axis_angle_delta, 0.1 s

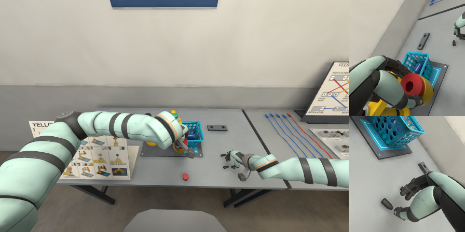R 377 -274 54, 0 0 -100, 96 26 0, 24, tips 12 21 104, 20 57 105, 6 58 105. L 374 -18 236, 0 1 -100, -91 42 0, 45, tips 13 -11 104, 20 -68 105, 5 -70 105. Base. Head 2 40. Camera 114 0 633, 72 2 -70, 3 -100 0

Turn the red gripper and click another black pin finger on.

right position: 0.0 0.0 0.0; rotation: 0.53 0.14 -0.83 0.1; gripper: 2.4; thumb: 0.0 0.0 0.0; index: 0.0 0.0 0.0; middle: 0.0 0.0 0.0
left position: 0.0 0.0 -0.1; rotation: 0.10 0.98 0.18 0.1; gripper: 3.0; thumb: 0.1 -2.3 -0.4; index: -0.1 1.1 -0.1; middle: 0.0 1.2 -0.2
base: 0.0 0.0 0.0
